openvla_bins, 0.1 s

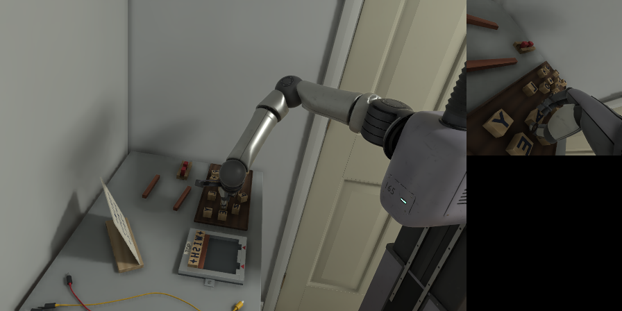R -26 141 1121, -13 84 53, 11 -51 85, 21, tips 13 22 104, 20 55 105, 6 55 105, -8 34 53. Base. Camera 1495, 14 -87 -48

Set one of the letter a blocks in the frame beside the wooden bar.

129 123 124 128 130 129 19 128 128 128 128 128 128 128 128 128 128 128 128 128 128 128
